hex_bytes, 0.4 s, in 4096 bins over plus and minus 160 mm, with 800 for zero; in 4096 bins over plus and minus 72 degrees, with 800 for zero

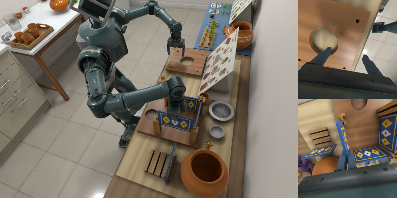R 54 733 477, 0 100 0, 35 0 94, 6. L 117 871 1117, 1 100 0, -94 1 34, 96. Base. Camera 955, -7 78 63, 100 9 0

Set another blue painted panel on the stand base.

7FF7FEB1D800800800FFF800800800800800800203800800800
